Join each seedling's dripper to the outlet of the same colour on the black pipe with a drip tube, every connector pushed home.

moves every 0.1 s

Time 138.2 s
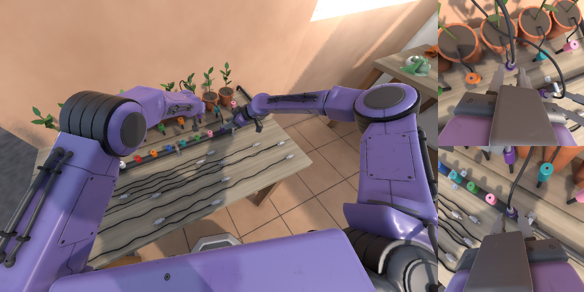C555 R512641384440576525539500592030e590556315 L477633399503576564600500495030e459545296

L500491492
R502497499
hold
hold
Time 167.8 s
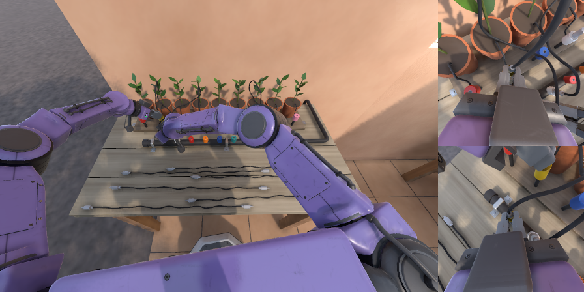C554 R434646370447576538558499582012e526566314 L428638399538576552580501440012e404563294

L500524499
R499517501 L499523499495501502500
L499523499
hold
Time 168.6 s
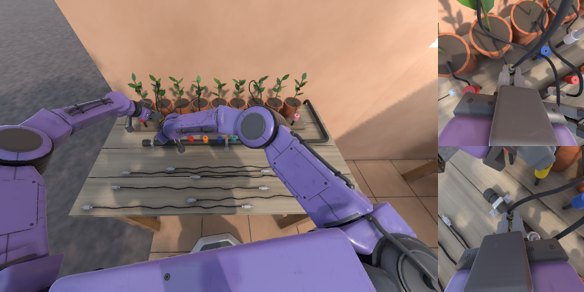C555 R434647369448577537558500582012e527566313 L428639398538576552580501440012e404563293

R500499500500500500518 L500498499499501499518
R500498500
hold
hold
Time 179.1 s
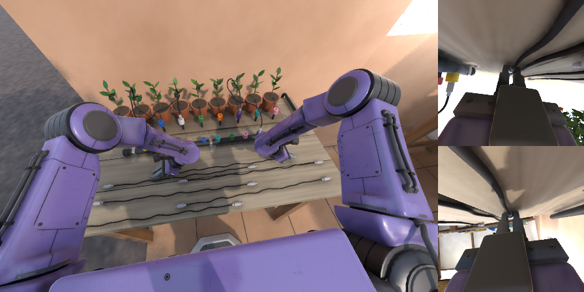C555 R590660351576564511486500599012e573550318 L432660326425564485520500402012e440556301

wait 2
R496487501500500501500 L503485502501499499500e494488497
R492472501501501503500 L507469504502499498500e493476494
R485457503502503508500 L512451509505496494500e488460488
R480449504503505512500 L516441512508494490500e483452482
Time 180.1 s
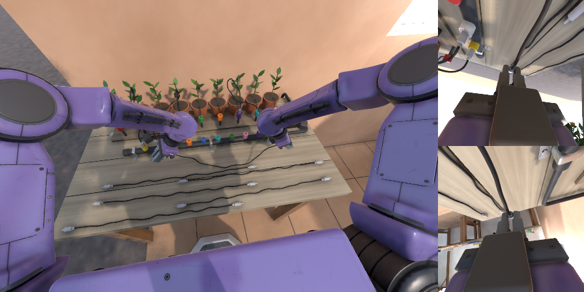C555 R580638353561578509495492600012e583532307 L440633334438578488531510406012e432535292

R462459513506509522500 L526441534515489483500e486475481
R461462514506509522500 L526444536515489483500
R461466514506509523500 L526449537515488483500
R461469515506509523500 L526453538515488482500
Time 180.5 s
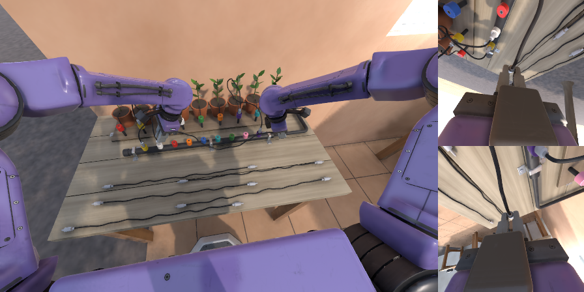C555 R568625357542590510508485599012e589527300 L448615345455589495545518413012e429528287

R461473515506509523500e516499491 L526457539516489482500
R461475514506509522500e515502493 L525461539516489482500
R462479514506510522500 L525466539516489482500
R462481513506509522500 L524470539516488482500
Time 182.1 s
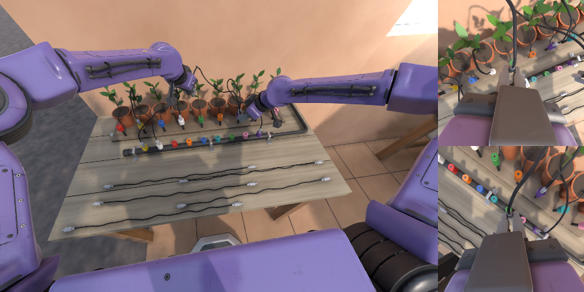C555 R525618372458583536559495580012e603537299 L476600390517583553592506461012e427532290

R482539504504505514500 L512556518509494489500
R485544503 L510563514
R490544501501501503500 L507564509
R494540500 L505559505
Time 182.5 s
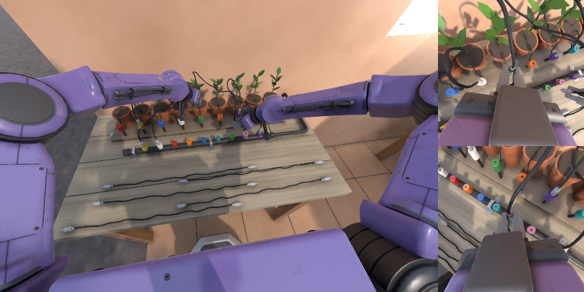C555 R520630373450576541563500578012e598540304 L479618396521577560594500467012e432540295

R497532500 L503548501
R499525499 L501536499
R500515499 L500523498
L500512499
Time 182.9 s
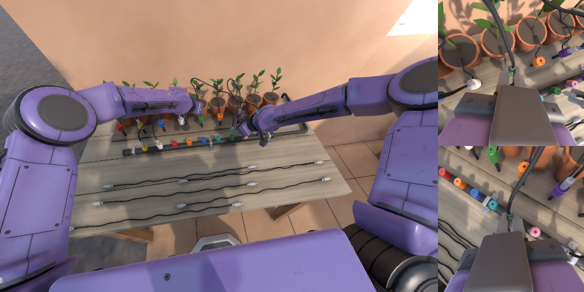C555 R519639373450576541563500578012e590539308 L480630396521577561594500467012e436546298

hold
hold
hold
hold
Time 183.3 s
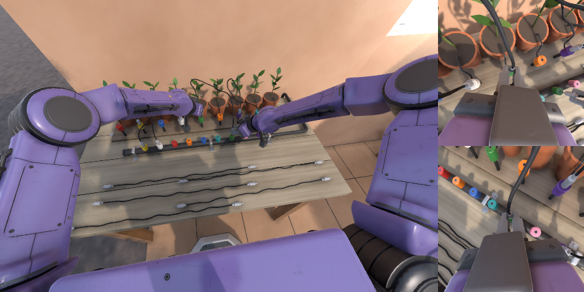C555 R519640373450576541563500577012e590539309 L480632396521577560594500467012e436547298

R500500500
R500501500 L500501500
R500505500 L499505499
R500509501 L499508499
R500510501 L499509499
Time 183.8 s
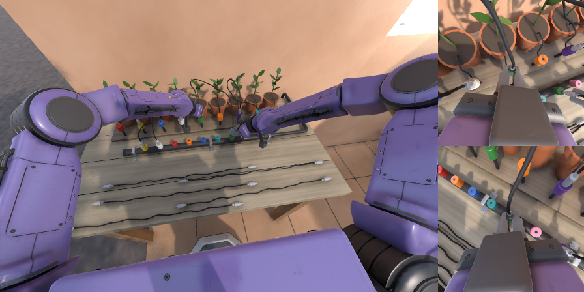C555 R519642373450577541563500577012e589539309 L480634396521577560594500467012e437547298

R500508501 L499508500
R500506500 L500506500e499505502
R500505499 L500506500e500504501
R500506499 L500506499e501503501
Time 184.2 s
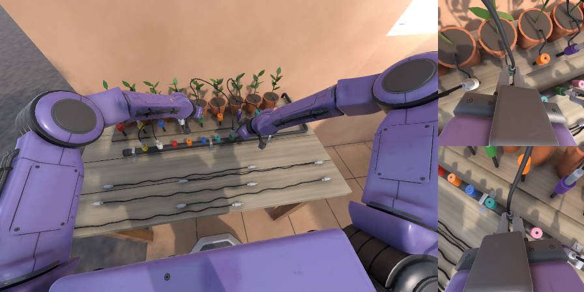C555 R519644373450576541563500577012e586540310 L480636396521577560594500467012e437548299

R500508500 L500507500e503503501
R500510500499500499500 L500509500e502506502
R500513500 L500513500499500501500e501509503
R500515500498500498500 L500516500497500501500
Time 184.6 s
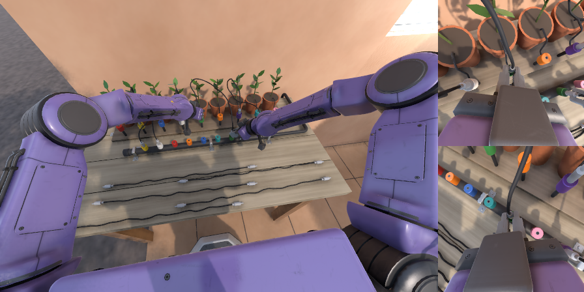C555 R519645374450576541563500577012e584540312 L480637397521576561594500467012e437550300

R500516500498500498500 L500518499496499501500
R500518500497500497500 L500520499496500501500
R500520500 L500521500495500502500
R500519500496500497500 L500521500
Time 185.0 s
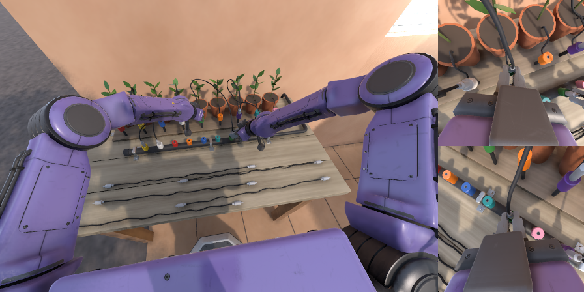C554 R519647375451576541563499577012e582541314 L479639398521577561594501467012e438552302

R500517500 L500520500
hold
hold
R500509500498500498500 L500509500498500500500
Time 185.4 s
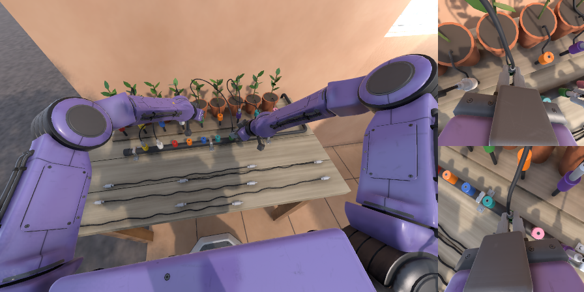C554 R519647376450576542564499577012e582542315 L479639398520577561595501467012e438553302

R501503500499500500500 L500502500500500499500
R501500500 L500499500
R500499499499500500518 L500498500500501500518
R500498499
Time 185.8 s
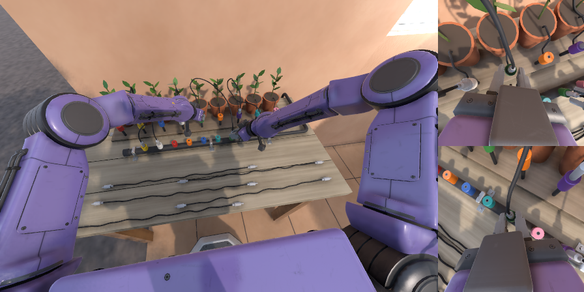C555 R520647373450576541563500577020e582539311 L480639396521577561594500467029e438550299

L500497500500500500500
hold
R500499500 L499498499
R504495497 L499495495
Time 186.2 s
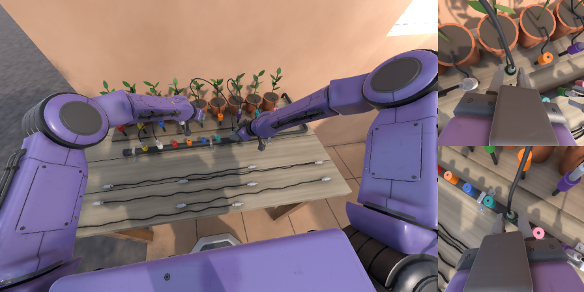C555 R519646373450577541564500577030e582539311 L480638396521577561594500467030e438550300

R508489494 L497489491
R511482490 L496483486
R513479488 L494480483
R510484491 L495484487
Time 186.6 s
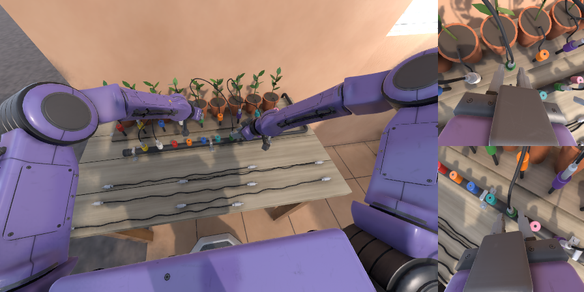C555 R523641370450576541564500577030e587537308 L478633392521576561594500467030e438543297

L497491492
R501498499500499500500
hold
hold
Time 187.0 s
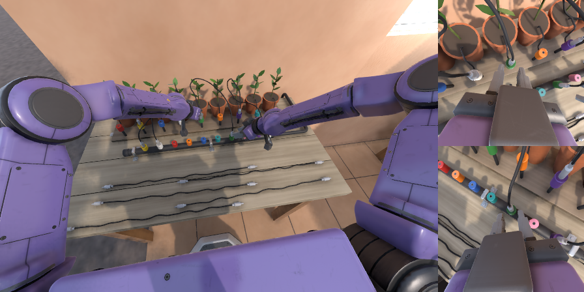C555 R524640370450577541563500578030e591537306 L478632390521577561594500467030e438540295

R500500499
R503496497 L498493494
R508491494e519502491 L493483485
R512486491499499496500e532506485 L485472472497502503500
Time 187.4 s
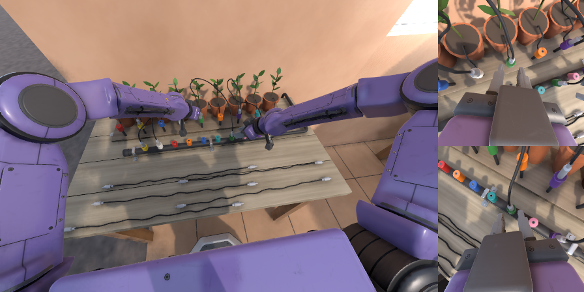C555 R524639369450577541563500578030e593537305 L477630389521577561594500467030e437538294

R516482486497496490500 L479464459493506509500
R517480483496493484492 L474462451489509513492
R516481480494491480500 L470465447486512516500
R513484479493490478500 L466472448485512517500e456482472
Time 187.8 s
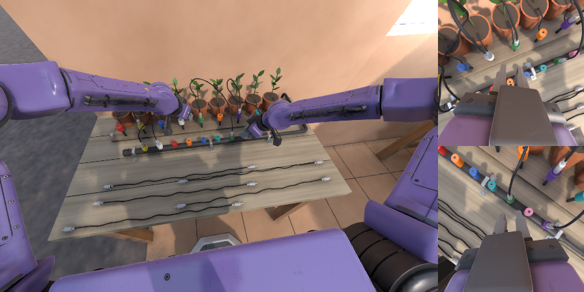C555 R530633364461585534557493582022e602538300 L468618374515585551591509459022e426527286

R510488479493490477500 L464479449484513518500e464487474
R508491480493490477500 L464486452484513519500e472489477
R506493481494491477500 L464491454484513519500
R505496481494491477500 L463496455484513519500
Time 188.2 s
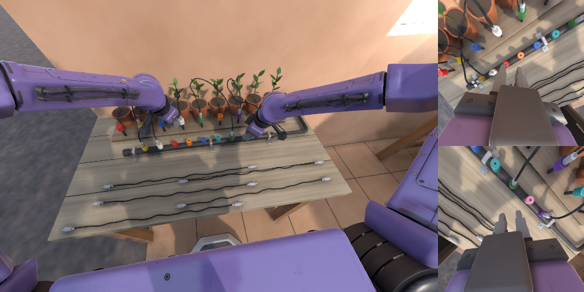C555 R533629358480595525546486588022e598532299 L457613359503594535581518445022e416523278

R503498481494491477500 L461500457483512519500
R501500481493490477500 L460505458483512519500
R499501481493490477500 L460508460484512519500e494496491
R498502482493490477500 L460511462484512519500
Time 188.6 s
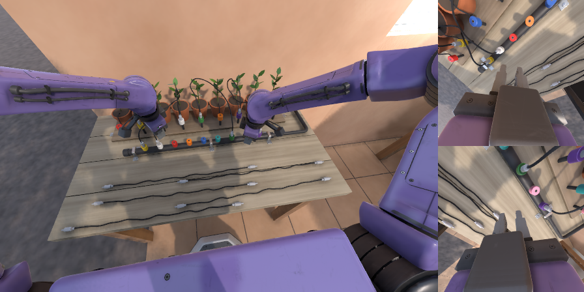C555 R533629352502598517532483593022e587526300 L445615346487597519569523431022e413520274

R497504481494491477500 L459514463484512519500
R496506482494491478500 L458516464484512519500
R495508482494491478500e454500510 L458519465484512519500
R494509482493491478500e454504510 L458521467484512519500e502503505
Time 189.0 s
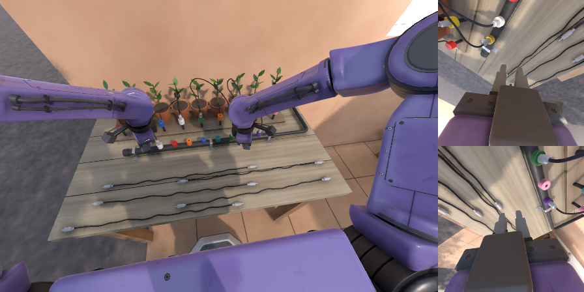C555 R532631347522597513520483596022e573524303 L434619336471596507556523420022e413520272

R493510483494490478500e452507509 L458524469484512519500
R493513483494490478500 L458527471484512518500
R493515484494490477500 L458529472485512518500
R493517484494491477500 L459531474485512518500
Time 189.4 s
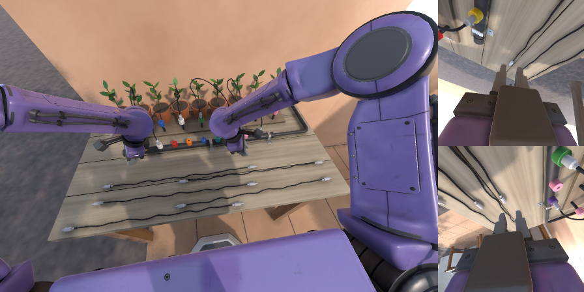C555 R530635341547588510504487599022e557526306 L419628325451587496539517409022e414522275

R493519485494491477500 L459533475485512519500
R494522487494491478500 L461536477485512519500e513522527
R496525488494491479500e456535507 L462538480485512518500
R497526490494491480500e466539509 L466538483486511517500
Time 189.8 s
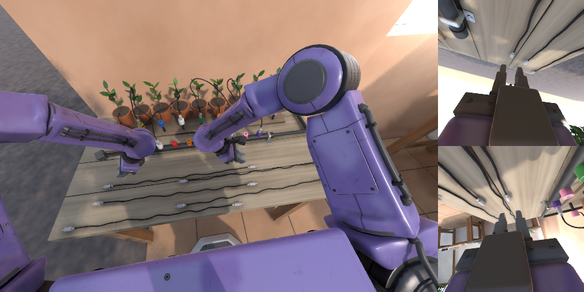C555 R528641337564576510493493600022e540534307 L408638319436576490526509404022e418528283

R499527492495492482500e476542512 L471537487488510515500
R501526495496494486500e487540513 L478534490491508511500
R504525497e495533512 L483529494495505507500
R505520499e500523509 L489522496
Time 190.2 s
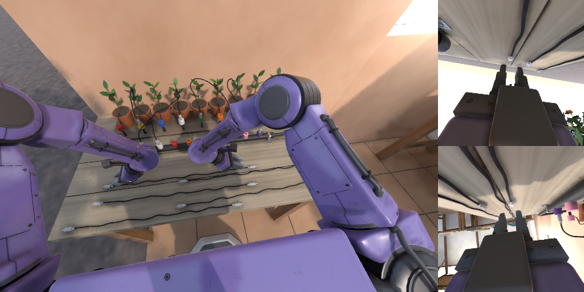C555 R528650335575565511486500599022e535547311 L399649315425565489516501401022e421538291

R504513499e502512505 L493513498
L498506498500500500500
L500502499
hold
hold
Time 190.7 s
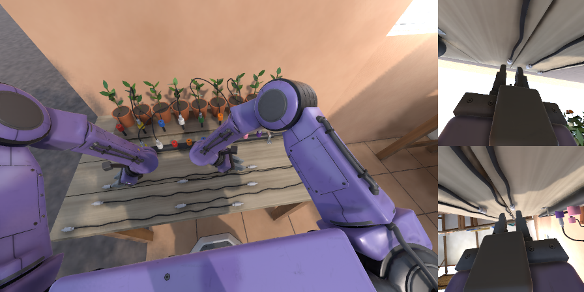C555 R529653335576564511485500599022e535550312 L398653315424564489515500401022e421540293

R509502503 L490503499
R519504506 L479505498
R527506508 L470507497500499500500
R529507509500501500500 L468508496
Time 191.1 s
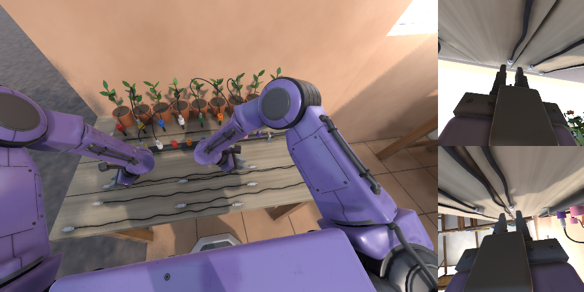C555 R534654336576564511485500599022e537550313 L393654314424564489515500401022e419541292

R526510507e515504507 L472511497
R522513505e513508507 L477513497
R514512504 L485512498
R508509504 L491509498
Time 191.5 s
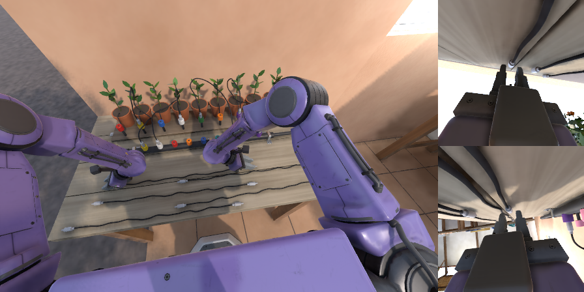C555 R540657338576564511486500599022e541551315 L385657313424564488516500401022e415544292

R503506503 L496506500
R501506502 L499505500
R500506501 L500506500
R500506500 L501506500
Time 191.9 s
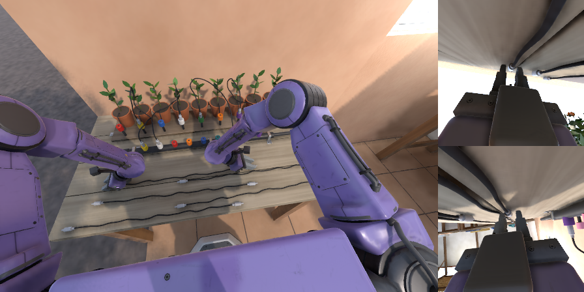C555 R542659339576564511486500599022e542553316 L384659313424564488516500401022e415546293

R500504500
hold
hold
R500500500500500500478 L500501500500500500478
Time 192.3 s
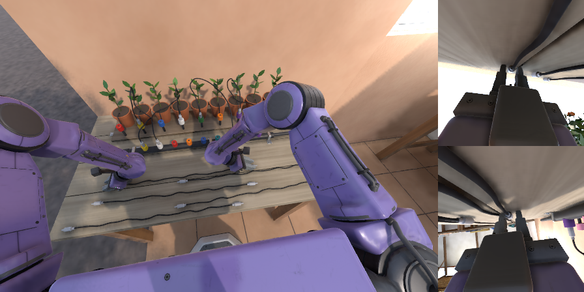C555 R542660339576564511486500599022e541554316 L384660313424564488516500401022e415546293

hold
hold
hold
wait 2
R497485502501500501500 L504487502501500499500e496488494
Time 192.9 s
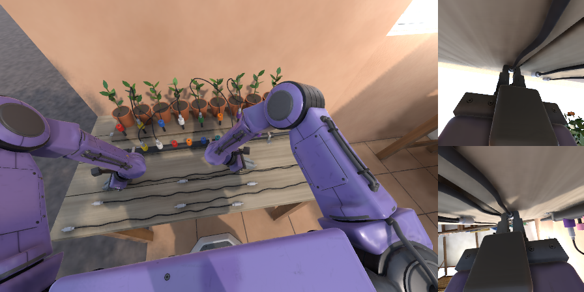C555 R542660339576564511486500599012e541554316 L384660313424564488516500401012e415546293

R494469503501501502500 L508472504502499497500e495475487
R490450507503504507500 L516456508504497493500e491461477
R487440509505507512500 L524448512507494489500e488455469
R485434514507509516500 L531446517509493486500e486457464
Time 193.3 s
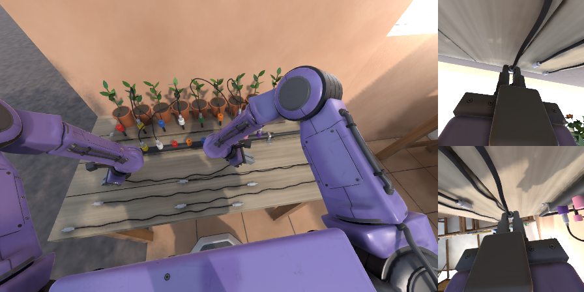C555 R539648341572568510489496599012e546544313 L388650315428569489518503402012e413537287

R483433519508510519500 L537448521511492483500
R482435525508511520500e539460482 L540452524511491482500
R481437528508512521500e537468483 L543455527512491481500
R481441531508512521500e534476486 L545458529512491481500
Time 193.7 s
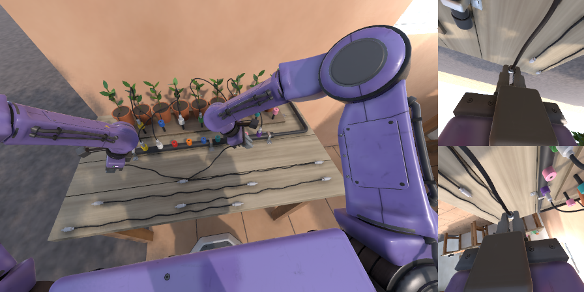C555 R534627347557581509503487599012e557529308 L400634322443582492529510405012e409526276

R480444532509512521500e529482487 L547462530512491480500
R480449533509512521500 L547466530512491480500
R480453534509512521500 L547470530512491480500
R480458535509512522500 L546473531513491480500
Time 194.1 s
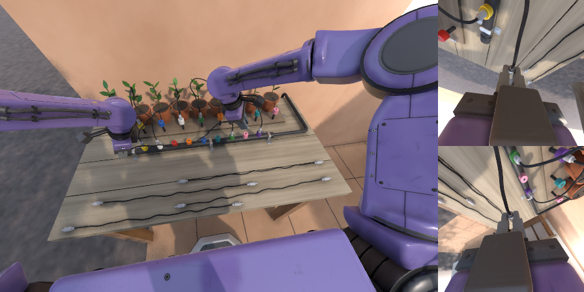C555 R527610358538592511520480596012e566524304 L415623332462593499541515410012e407522271

R481462535509512522500 L545476530513491481500e494500495
R482467535510512522500 L545479530513491480500
R482470535510512522500 L544482529513491480500
R482475535510512522500 L543485528513491480500
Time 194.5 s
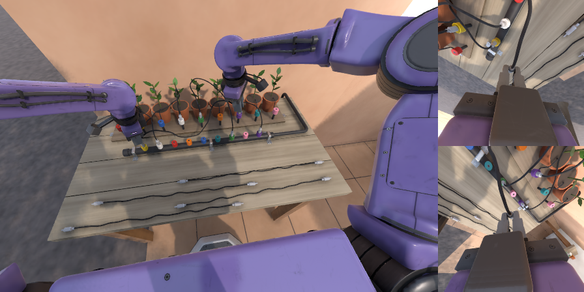C555 R522600367520597516535478591012e570524303 L427616340480598508551518416012e406522270

R482479535509511522500e512507505 L542488527513491480500
R482485534509511521500e512509506 L541491526512491480500
R484489533509512521500e512510506 L540495526512491480500
R484495532510512521500 L538498525512491480500
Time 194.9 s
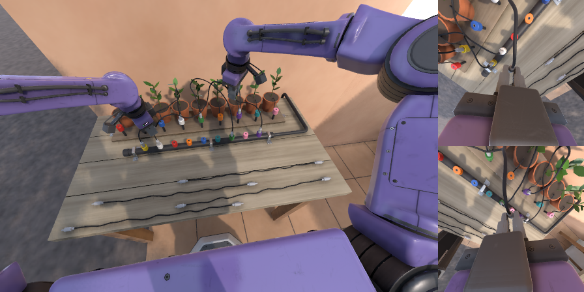C555 R516594379498597525553480582012e573526305 L442612350502598522564516425012e405524271

R485499531510512522500 L536501524513491480500
R485505529510512522500 L534505521513491481500e495509506
R486511528509512522500 L532509520513490481500
R487518526509512522500 L530514519513490481500
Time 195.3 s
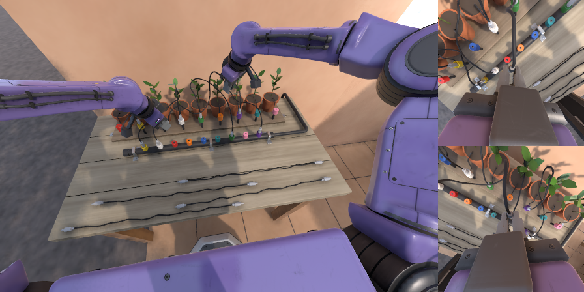C555 R511594388481592535566485574012e577529307 L452613356517592534573512433012e404526273

R488526524509511521500 L528519518513491480500
R489535522509511521500 L526526515512492481500
R490544519508510519500e501518511 L524532513511493483500
R491555515506507513500e493522514 L521539510508495488500
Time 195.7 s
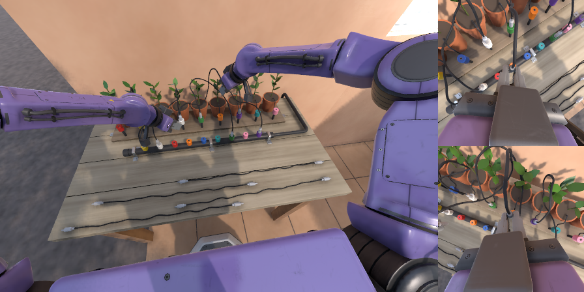C555 R507603397465580548578497562012e578534309 L462620363532580550582503443012e407528277

R493563512 L517544508
R495563507 L511544505
R497558504 L506540503
R497548501 L502533501
